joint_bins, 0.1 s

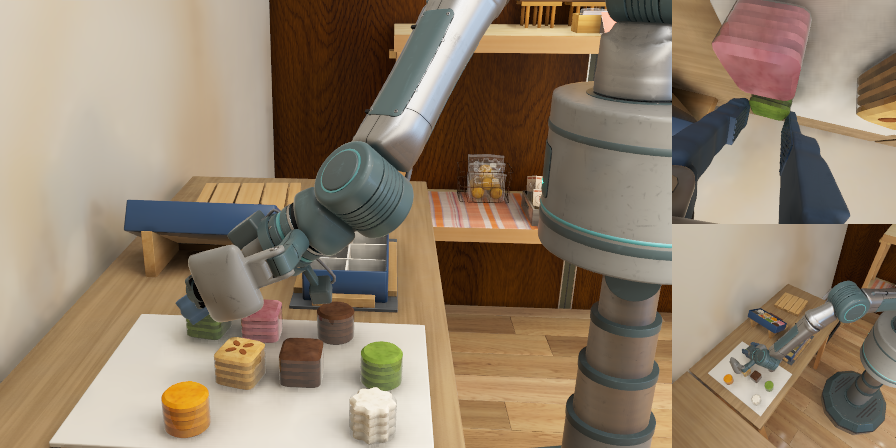R joints -69 74 64 100 -44 -57, 468 670 49, 78 12 -62, -15 99 0, 43. Torso joints 307. Base. Camera 39 1263 416, 37 -86 -35, -92 -39 0

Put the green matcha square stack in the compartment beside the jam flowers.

128 126 130 128 128 128 120 128 128 128 128
